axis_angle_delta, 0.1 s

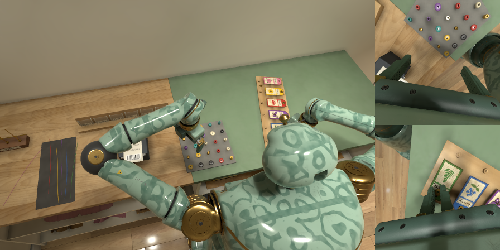R 371 -265 49, -8 16 -98, 90 43 0, 13. L 399 201 184, 0 -1 -100, -86 -50 0, 110. Base. Camera 16 305 964, 49 -13 -86, -21 -98 2

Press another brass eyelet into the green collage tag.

right position: -0.2 -1.9 0.2; rotation: -0.11 0.13 -0.99 0.8; gripper: 0.7
left position: 0.0 0.1 0.0
base: 0.0 0.0 0.0
